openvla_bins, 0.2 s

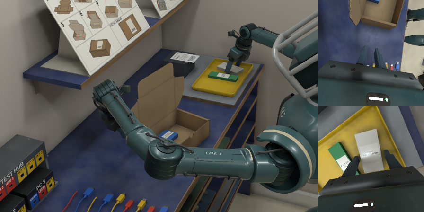R 337 -177 2179, -22 68 70, 68 -40 61, 73. L -101 95 1530, 26 65 72, 78 29 -55, 21. Base. Camera 1851, -4 -85 -52

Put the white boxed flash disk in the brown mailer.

129 129 128 128 127 129 169 128 128 128 128 128 128 50 128 128 128
